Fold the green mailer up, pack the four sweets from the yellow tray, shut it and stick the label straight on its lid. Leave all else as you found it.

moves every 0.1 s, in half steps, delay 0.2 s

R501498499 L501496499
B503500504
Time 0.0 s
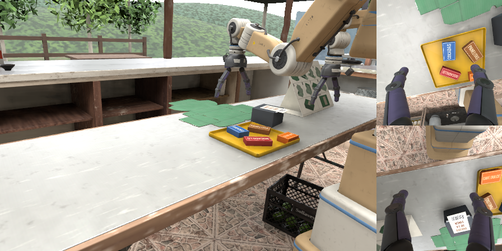C519 R645557520500600500410500456126t500426646i500574647e692474534 L546550502500600500590500544126t500575646i500426647e576513445

B511499514
B520498525
L500500503 B526497531
R501498501 B525497530
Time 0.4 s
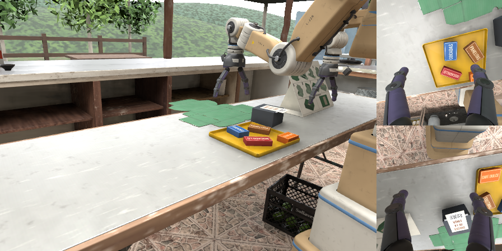C519 R642557521500600500412500453126t500426646i500574647e690474536 L543550502500600500588500547126t500575646i500426647e575513445

B518498521
B508499510
hold
hold
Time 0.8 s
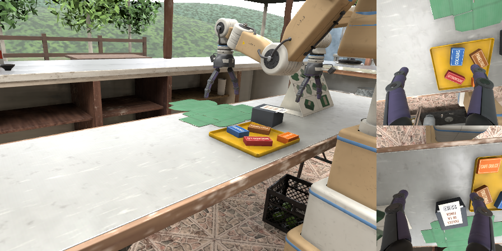C519 R632557529500600500415500447126t500426646i500574647e678474547 L535551502500600500585500553126t500575646i500426647e571513447

hold
hold
hold
hold
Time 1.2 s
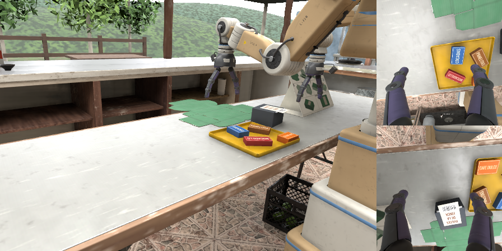C519 R632557528500600500415500447126t500426646i500574647e678474547 L535550501500600500585500553126t500575646i500426647e571513447

hold
hold
L500496503500504503500
L497492514501514507500
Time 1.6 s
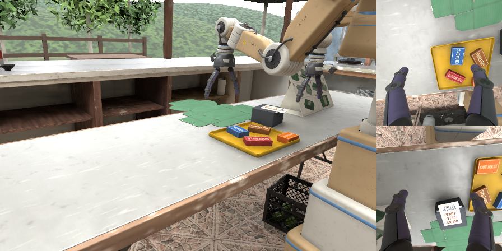C519 R632557528500600500415500447126t500426646i500574647e678474547 L535550501500600500585500553126t500575646i500426647e571513447

L496486527503528511500
L491482540506542517500
L490476552505554523500
L490470564504568530500
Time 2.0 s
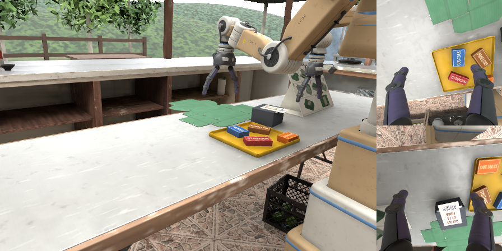C519 R632557528500600500415500447126t500426646i500574647e678474547 L534549506494600502591505541126t500575646i500426647e570512448

L488464576501580535500
L489458583498590541500
L493452593494600548500
L498446600488610556500e477466525
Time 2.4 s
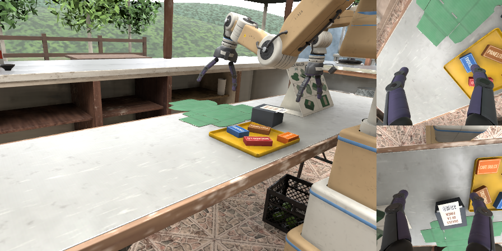C519 R632557528500600500415500447126t500426646i500574647e678474547 L531544518478597509598522499126t500575646i500426647e568508452

L503444603482614562500e480464525
L509442603475618572500e481462527
L516444602470620578500e480458525
L520448595461620583500e480456525
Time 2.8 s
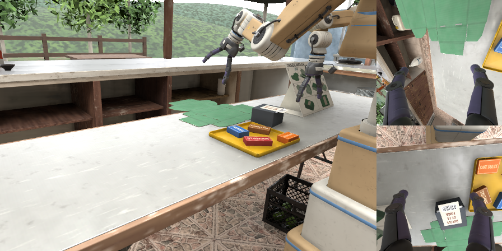C519 R632557528500600500415500447126t500426646i500574647e678474547 L530532542453583530544551426126t500575646i500426647e564501458

L522456588454618590500e480454522
L520462581448616599500e480452522
L518470569444610600500e481452518
L512480555441604603500e480452517
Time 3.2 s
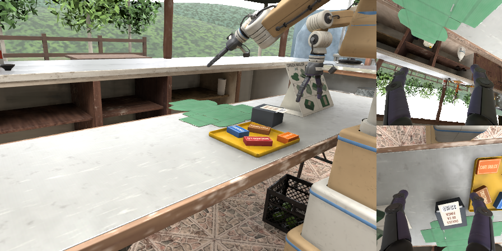C519 R632557528500600500415500447126t500426646i500574647e678474547 L534522563443562554444520419126t500575646i500426647e559492463

L502488542441596603500e480452514
L491494531438590606500e483452511
L480498520437584604500e486452511
L466500508438576597500e486454508
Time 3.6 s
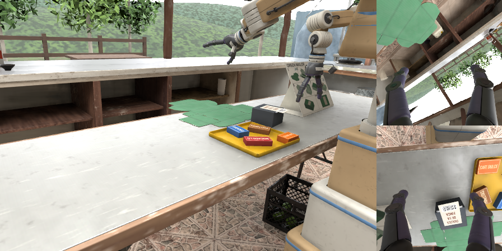C519 R632557528500600500415500447126t500426646i500574647e678474547 L535519575449548571422440484126t500575646i500426647e555482466

L456500498440568593500e489454508
L448498490443562587500e490458507
L444496483447556580500e490460504
L442494478450550572500e493466504
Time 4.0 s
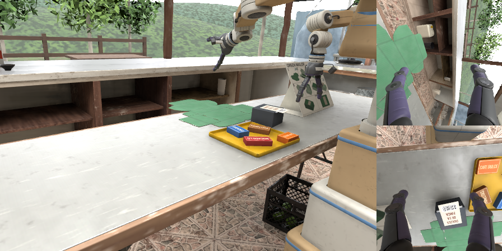C519 R632557528500600500415500447126t500426646i500574647e678474547 L528520578455546577487412546126t500575646i500426647e551472468

L444490477456542563500
L445486475461534555500
L452486474467528544500
L462486478473522532500
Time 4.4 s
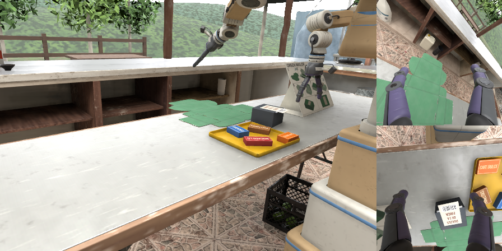C519 R632557528500600500415500447126t500426646i500574647e678474547 L517519575457550576541436565126t500575646i500426647e548464468

L470488481479516527500
L485492487487510518500
L494494491494504508500
L500494494
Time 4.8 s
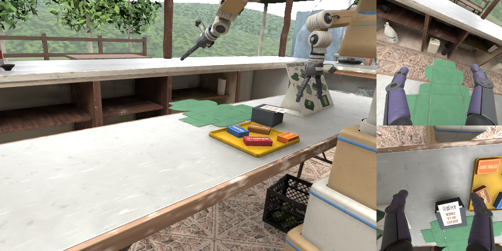C519 R632557528500600500415500447126t500426646i500574647e678474547 L507518570456553572568467566126t500575646i500426647e547459467

hold
hold
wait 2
L506494494
L507492493
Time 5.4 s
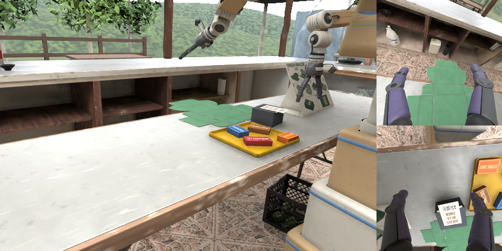C519 R632557528500600500415500447126t500426646i500574647e678474547 L506517570455553572569469566126t500575646i500426647e547458467

hold
L504496496
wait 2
R491492511500484503500t500509500i500491500e491478503 L504496496t500491500i500510500
R483486525501464504500t500512500i500488500e490456507 L504496496499500501500t500488500i500512500
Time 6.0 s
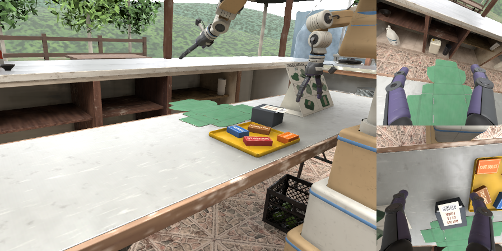C519 R632557528500600500415500447126t500426646i500574647e678474547 L506517570455553572569469566126t500575646i500426647e546458467

R471478539504446507500t500511500i500489500e490452507 Lt500489500i500511500
R468474545506438509500t500508499i500490499 Lt500492500i500511500
R466472548506434509500t500506500i500489500 Lt500494500i500511500
R466472548506432509500t500505500i500489500 Lt500495500i500511500
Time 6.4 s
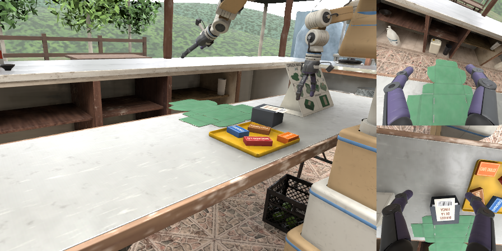C519 R628555533498600501430499429109t500437646i500562647e677467549 L507517570455553572569470566109t500563646i500438647e546458467

R466472548507430510500t500506500i500495500 Lt500494500i500511500
R468470548510430510500t500507500i500497500 L504496496t500493500i500511500
R470470546513432510500t500500501i500494500 Lt500492500i500504500
R471470545513434510500t500511501i500475498 Lt500492500i500504500
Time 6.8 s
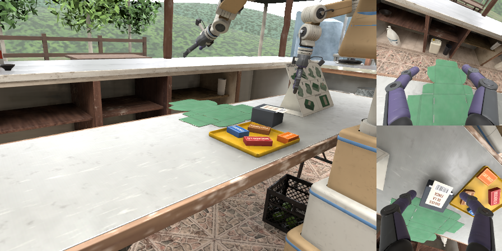C519 R620550544491600502472499404089t500445646i500551647e676460549 L507517570455553572569470566088t500555647i500451647e546458467

R471470545515432510500t500502500i500500499 Lt500492500i500503500
R473470546517432509500t500502499i500507500 Lt500501500i500505500
R473470544518434510500 Lt500490499i500523496
R473468544518434510500e493472493 Lt500498500i500501500
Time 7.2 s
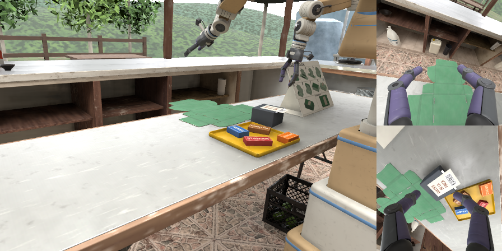C519 R613544554482598504521508403067t500453647i500537646e676454550 L507517570455553572569470566071t500545647i500457647e546458467

R474466545521434510500 Lt500497499i500495500
R477466545523436509500
R478466544525436509500
R478466544527436507500
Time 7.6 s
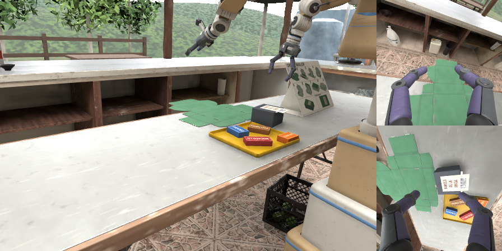C519 R607538564474596507563522425081t500451646i500549647e675448549 L507517570455553572569470566060t500541646i500464647e546458467

R480466542528436509500
R480466542530436507500
R483464542531440506500
R483462542532440507500e501502501
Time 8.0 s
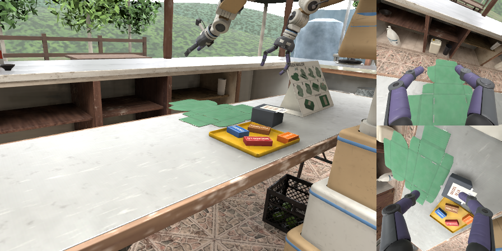C519 R601531574465593510587536468082t500451646i500549647e675444549 L507517570455553572569470566065t500541645i500460646e546458467

R484462541535440507500e500508503
R485464542537440506500e499510501
R487462541538440505500e497508500
R487462538538444505500e496506499
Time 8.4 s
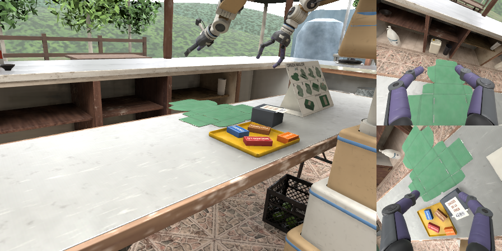C519 R597524583456589513589542516082t500451646i500549647e676442549 L507517570455553572569470566065t500541645i500460646e546458467

R490468530532456505500e496506499
R494476520523470503500e496510499
R499486507513484502500e497512500
R503494500e496508499
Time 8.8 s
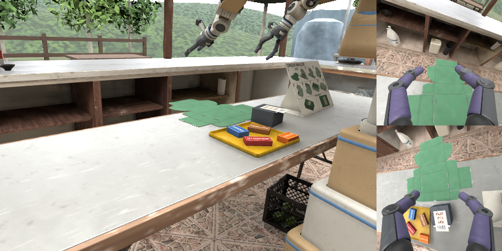C519 R593517592448584517573534559082t500451646i500549647e677442549 L507517570455553572569470566065t500541645i500460646e546458467

hold
hold
hold
hold
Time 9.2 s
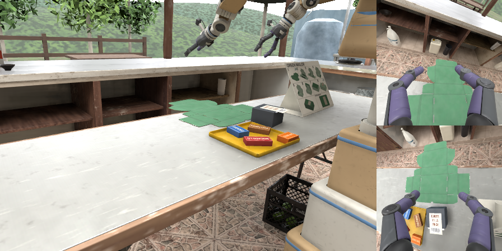C519 R593515594446582518569531566082t500451646i500549647e677442549 L507517570455553572569470566065t500541645i500460646e546458467

R507496496
hold
R506496494
hold
hold
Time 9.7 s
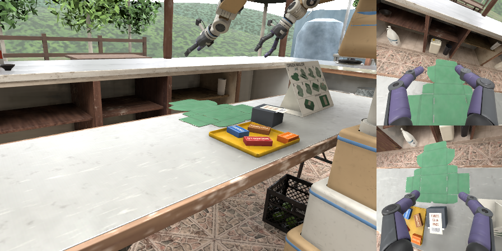C519 R593515593446582518569531566082t500451646i500549647e678442550 L507517570455553572569470566065t500541645i500460646e546458467

hold
R506500497 L504498496
R506508497e493520499 L504506496e506520506
R504518496e493530499 L504518496e504532504
R504530496e492540497 L503530494e506542506
R503534497e492546497 L501534496e507544507
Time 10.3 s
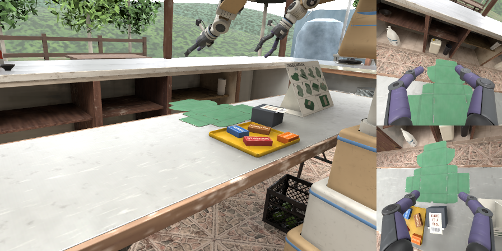C519 R593516593446582518569531566082t500451646i500549647e678442550 L507517570455553572569470566065t500541645i500460646e546458467

R503544497e492554497 L501544496e507552507
R503552497e492560497 L503550497e508558509
R503552497e492558497 L504550496e508558509
R504550496e493558499 L504550496e507558507
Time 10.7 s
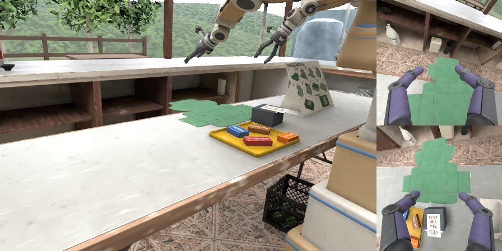C519 R593523593446583518569531566082t500451646i500549647e678451550 L507525570455553572569470566065t500541645i500460646e546467466

R504542496e493554499 L503542497e506552506
R504546496e493554499 L501542496e507554507
R503540497e493550499 L503538497e506550506
R503540497e493552499 L503540494e506550506
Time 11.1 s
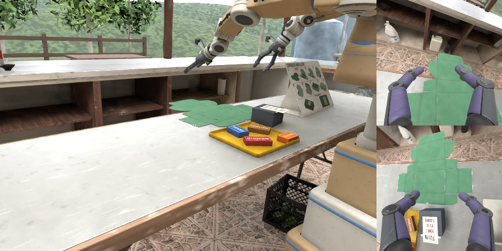C519 R593536593446583518569531566082t500451646i500549647e678461550 L507537570455553572569470566065t500541645i500460646e546478467

R504536499e493546499 L503534494e504544507
R503538497e493546499 L504536496e506544506
R504538496e493548499 L504538496e506548506
R503536497e493546499 L503538497e507546507
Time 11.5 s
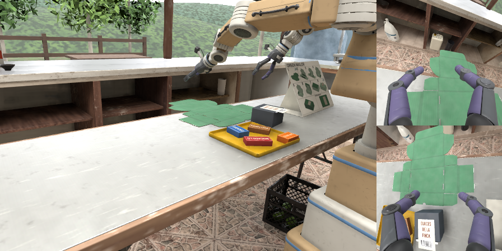C519 R593545593446582518569531566082t500451646i500549647e678470551 L507546570455553572569470566065t500541645i500460646e546487466

R503536497e493546499 L503536497e504546507
R504542496e493550499 L503540497e504550507
R503544497e494552500 L501542496e503552506
R503546497e493554501 L503544497e503552506
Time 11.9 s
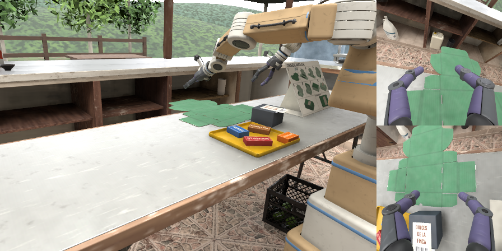C519 R593553593446582518569531566082t500451646i500549647e678479551 L507555570455553572569470566065t500541645i500460646e545495467

R503544497e494554500 L503544497e503552506
R503542497e496552501 L503542497e503550506
R503544497e496554501 L504542496e501552504
R503542497e496552501 L503540497e501550504
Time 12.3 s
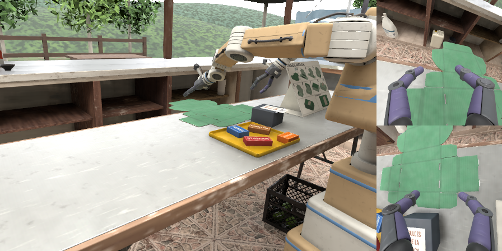C519 R593563593446582518569531566082t500451646i500549647e678488552 L507565570455553572569470566065t500541645i500460646e544505467

R504538499e496548501 L501536496e500546506
R504530499e496542501 L501530496e497542503
R503520497e496532501 L501520496e500532503
R503508497e494520500 L503506497e504516504
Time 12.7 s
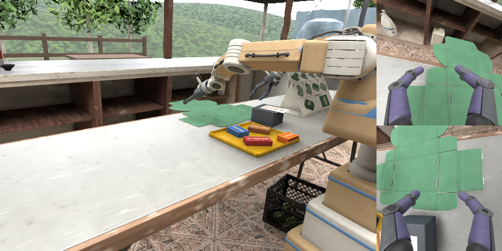C519 R593572593446582518569531566082t500451646i500549647e678498553 L507573570455553572569470566065t500541645i500460646e543514466

R503500497 Le507506504
hold
hold
hold
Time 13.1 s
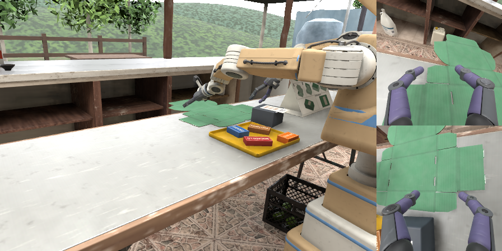C519 R593576593446582518569531566082t500451646i500549647e679501553 L507577569455553572569470566065t500541645i500460646e542518466

R506522500 L504520499
R508544500 L506542500
R507550501 L508548500
R504542501 L507540499501500499500
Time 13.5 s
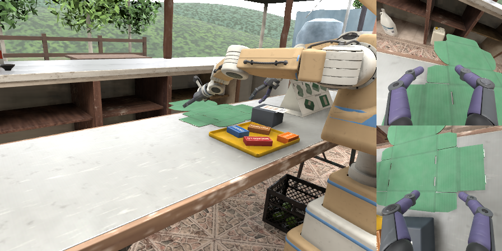C519 R593577593446583518569531566082t500451646i500549647e679502553 L507579570455553572569470566065t500541645i500460646e543519467

R501532499 L509530497
R497522497501500501500 L510522496
R492512497 L516510496
R486506497 L518502496
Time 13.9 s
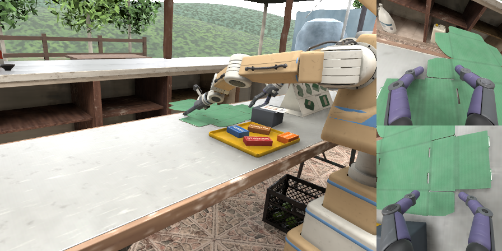C519 R594586594446583518569531566082t500451646i500549647e678509553 L508587570455554572569469566065t500541645i500460646e546525468

L514502497
R496504496
Li500499501
hold
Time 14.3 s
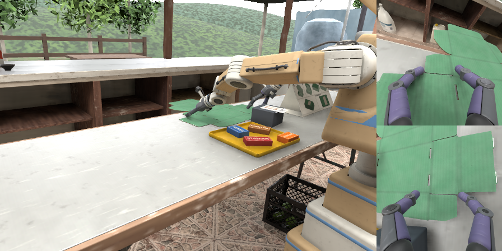C519 R591588594446582519569530566081t500451646i500549646e674511552 L510589570455553572569469566065t500541645i500460646e546526468

L506502497499502499500i500498501
R501506496499498499500 L506504500490504498500
R500506494499498496500 L504506501480504497500
R500506494499498493500i500501501 L503506500475504497500
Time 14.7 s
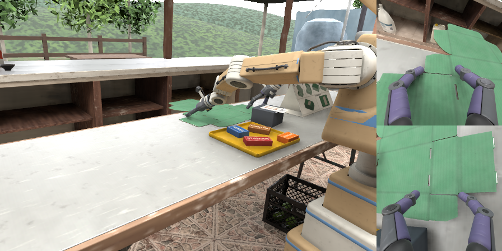C519 R591588594447582519569530566081t500451646i500549646e674511551 L510589570455554572569470566065t500541645i500460647e546526469

R496506493499498493500 L503506497476504498500
R492506489 L496506490484504498500
R485506481 L489504483i500496500
R476506473 L478504474
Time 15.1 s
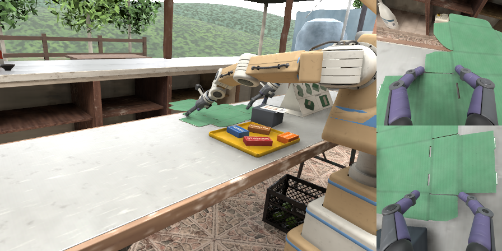C519 R591588594451585519570525567082t500451646i500549646e670511549 L510590571457565563571481567064t500541645i500460647e554525475

R471506467 L472502469i500493501
R468506464i500495502 L469502466i500492501
R469506466i500493502 L469502469i500491501
R475506469i500492502 L472502471i500490501
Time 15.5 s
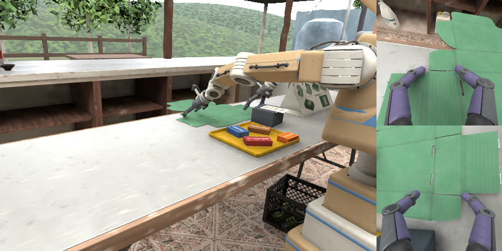C519 R586588590451585520570525567087t500451646i500554646e666512545 L506590567458565563572481567061t500541645i500463646e550524472

R480508474i500491501 L479502476i500489501
R489508480i500491501 Li500489501
Ri500491501 Li500489500
Ri500492501 Li500489500
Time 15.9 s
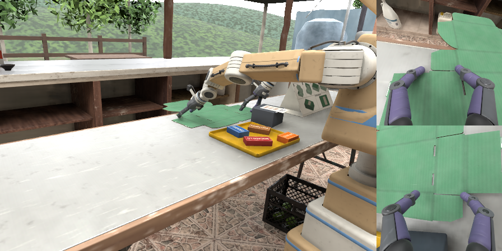C519 R581588586451585520570524567084t500451646i500552647e661514541 L500590562458565563572481567063t500541645i500461647e545523468

Ri500492501 L500504492
Ri500492501 Li500490500
hold
hold
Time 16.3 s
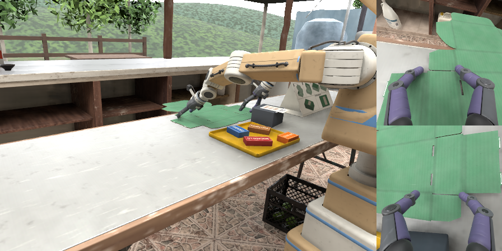C519 R580588586451585520570525567081t500451646i500549647e661514541 L500590562458565563572481567066t500541645i500459646e545522468

B500501500
B499508500
Ri500495501 L499504493500498497500 B497521500
Ri500496501 Li500493501 B495536500
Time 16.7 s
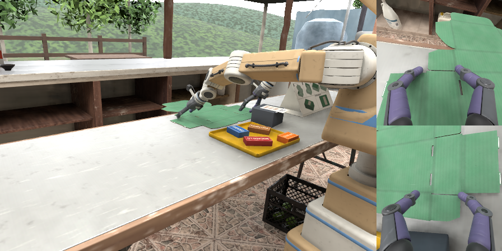C519 R580588586451585520570525567080t500451646i500548647e660514541 L500590562458565563572482567067t500541645i500458646e545522468

Ri500497501 Li500494501 B494547500
Li500495501 B493555499
Ri500498501 L501506493 B492559499
B492559500
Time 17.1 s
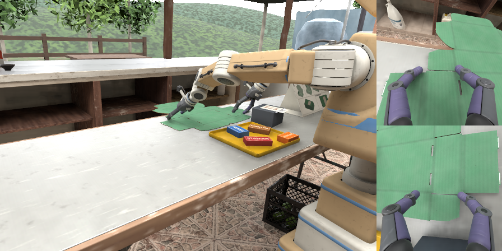C519 R567588575451585519570525567080t500451646i500547647e650514532 L487590552458565563571481568067t500541645i500458647e534522459

B493552500
Ri500497500 B495543500
Ri500497500 B497529500
B498514500
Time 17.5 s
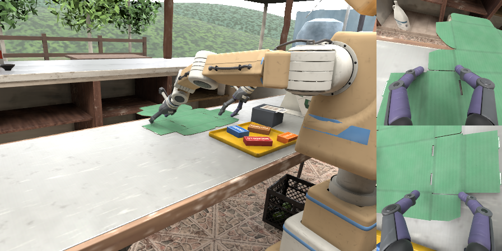C519 R551588562451585520570525567081t500451646i500548647e632514517 L471590538458565563571481567065t500541645i500460647e516522444

Li500491500
Ri500497501
R503504492 Lt500501501
hold
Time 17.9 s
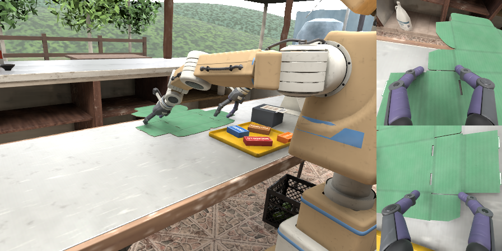C519 R546588557451585519570525567080t500451646i500547646e626514512 L465590534458565563571481567066t500541645i500459647e510522440

Ri500499501
Ri500499501
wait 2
R503496497500500500500i500500501 L503496497500500500500 B500503500
B498511500
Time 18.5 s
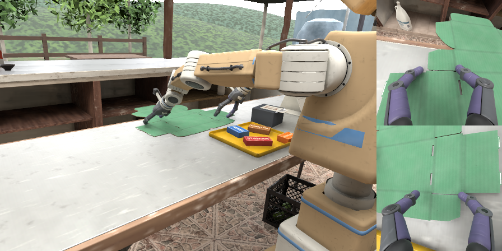C519 R545588557451585519570525567081t500451646i500548647e626514512 L465590534458565563571481567067t500542646i500459646e510522440

B496524500
R502498490i500499500 L499498490i500497500 B495537500
Li500499500 B493547501
Ri500498499 Li500501500 B492557501
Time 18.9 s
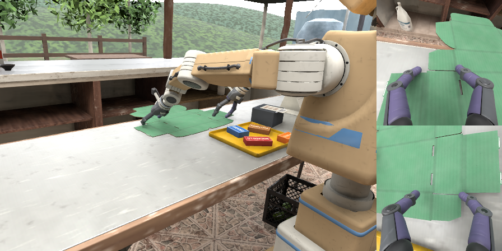C519 R543588556451585520570525567082t500451646i500549647e622514508 L464590533457565563572482567071t500542646i500455647e506522436

Li500501500 B491562501
Li500502500 B491564500
Ri500497500 Li500502501 B491562501
Ri500496500 Li500501501 B491560501
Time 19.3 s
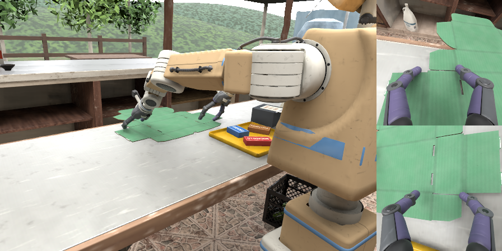C519 R524588539451585520570525567083t500451646i500550646e604514494 L444590516457565563571481568070t500542646i500455647e489522421

Li500501500 B492551501
Ri500495501 Li500501500 B494540501
B496528500
Ri500494501 B498514500
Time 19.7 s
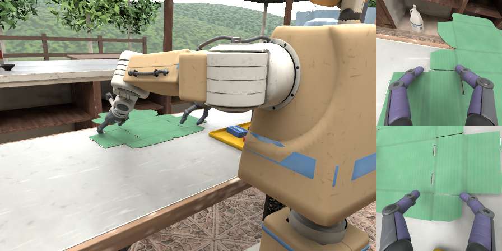C519 R506588524452585520570524567084t500451646i500551646e586514478 L426590501458565563571481568067t500542646i500458647e470522405

B496507501
Li500499500 B488509504
B477516508
B467523511
